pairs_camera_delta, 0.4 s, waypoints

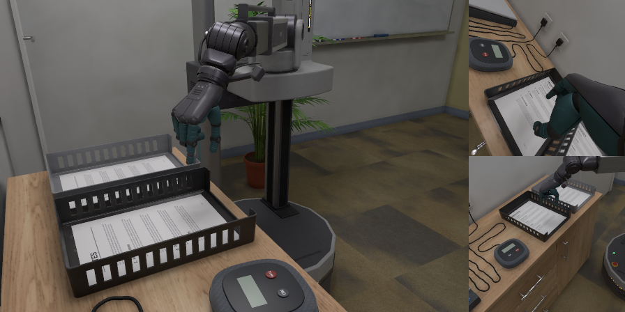R -65 -8 780, 3 92 40, -61 33 -72, 32, tips 15 13 122, 15 83 123, 6 37 87, -8 31 78, -19 33 70. Camera 1216, -1 -92 -39

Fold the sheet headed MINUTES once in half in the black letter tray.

position x=-65 y=+69 z=-2 rotation rx=+0.4 ry=+15.2 rz=+6.6 grip=+1 thumb thumb_x=+0 thumb_y=-1 thumb_z=+0 index index_x=+0 index_y=+1 index_z=+0 middle middle_x=+0 middle_y=+0 middle_z=+0 ring ring_x=+0 ring_y=+0 ring_z=+0 little little_x=+0 little_y=+0 little_z=+0
